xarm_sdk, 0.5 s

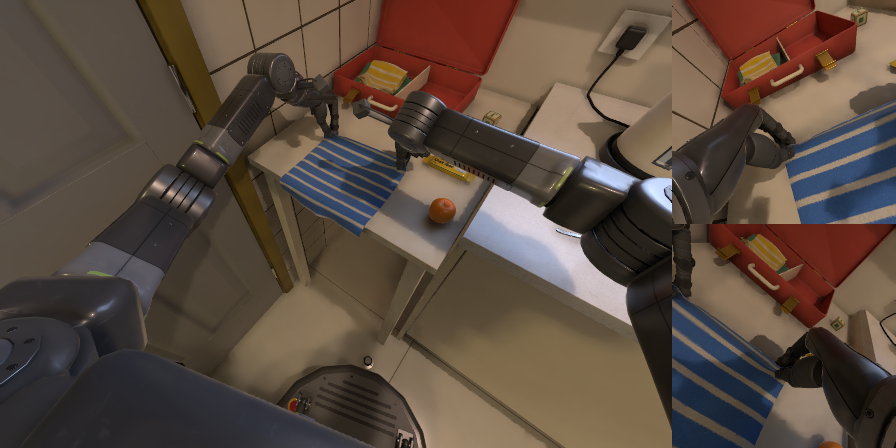R 614 50 870, 6 9 -99, 99 -16 5, 0, tips 14 41 126, 23 49 125, 7 50 125, -10 43 56, -22 41 51. L 680 245 870, -1 -21 -98, -97 25 -5, 0, tips 15 -36 125, 25 -49 125, 8 -49 126, -10 -43 56, -22 -42 51. Base. Head 19 50. Camera 109 26 1319, 53 20 -82, 32 -95 -3
right.set_servo_cartesian([613.5, 49.6, 870.3, 177.3, -5.8, 81.3])
right.set_gripper_position(0)
right.move_thumb(14.2, 40.8, 125.5)
right.move_index(23.5, 49.1, 125.3)
right.move_middle(6.8, 50.4, 125.4)
right.move_ring(-10.0, 43.1, 55.6)
right.move_little(-21.7, 41.4, 50.6)
left.set_servo_cartesian([680.0, 244.7, 869.6, -177.1, -12.0, -105.4])
left.set_gripper_position(0)
left.move_thumb(15.4, -36.2, 125.3)
left.move_index(24.6, -49.4, 125.5)
left.move_middle(8.3, -49.2, 126.2)
left.move_ring(-10.0, -43.3, 55.9)
left.move_little(-21.7, -41.6, 51.0)
base.move(0.0, 0.0, 0.0)
head.move(18.7, 50.3)

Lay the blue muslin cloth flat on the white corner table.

right.set_servo_cartesian([639.3, 40.3, 869.1, 178.1, -6.0, 81.2])
right.set_gripper_position(5)
right.move_thumb(16.6, 62.1, 117.7)
right.move_index(20.4, 38.8, 121.6)
right.move_middle(5.5, 41.7, 120.8)
right.move_ring(-10.1, 43.4, 55.4)
right.move_little(-20.9, 40.5, 51.4)
left.set_servo_cartesian([706.2, 236.4, 868.7, -177.8, -11.9, -104.7])
left.move_thumb(17.0, -57.9, 117.3)
left.move_index(21.3, -40.3, 122.1)
left.move_middle(5.2, -38.5, 120.6)
left.move_ring(-10.4, -42.8, 55.8)
left.move_little(-21.0, -40.8, 51.7)
head.move(18.7, 50.2)
